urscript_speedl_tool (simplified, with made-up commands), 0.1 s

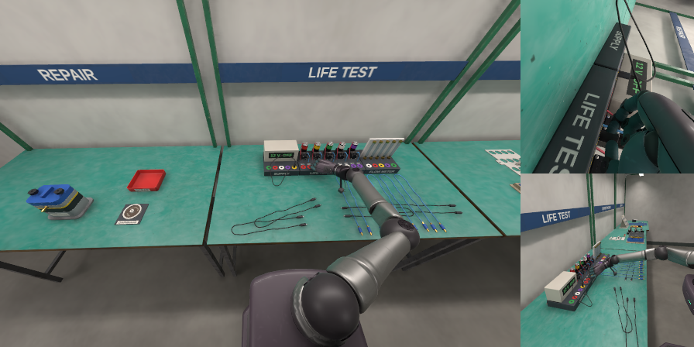R 338 731 738, -6 44 90, -100 -7 -3, 0, tips 13 40 104, 18 61 108, 7 45 62, -10 43 56, -22 42 50. Base. Camera 785, 0 74 67, 100 0 0

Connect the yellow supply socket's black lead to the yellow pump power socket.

speedl(in_tool([-0.020, 0.001, 0.001, 0.00, 0.00, 0.00]), a=5)
rq_move(255)
set_thumb([-0.050, -0.109, 0.072])
set_index([-0.040, 0.130, 0.091])
set_middle([0.000, 0.000, 0.000])
set_ring([0.000, 0.000, 0.000])
set_little([0.000, 0.000, 0.000])
set_base([0.003, -0.002, -0.01])
